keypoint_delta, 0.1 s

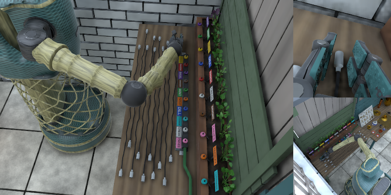R 197 1214 1308, 17 43 89, 98 1 -19, 30. Base. Camera 1246, 0 82 57, 100 0 0

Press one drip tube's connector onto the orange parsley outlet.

R500500500530501494471500505
